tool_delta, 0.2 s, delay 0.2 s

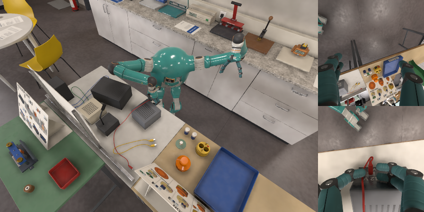R -20 1012 781, 3 100 2, 72 -1 -69, 22, tips 0 -20 130, 12 18 131, -12 19 130. L 549 775 878, 0 89 -46, 62 -36 -70, 126, tips 0 75 145, 12 -74 147, -12 -74 147. Base. Camera 1931, 2 81 59, 100 -3 0

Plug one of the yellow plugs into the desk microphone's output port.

R502499455500500499500t500500499i500500500m500501500 L500500500 B500500500
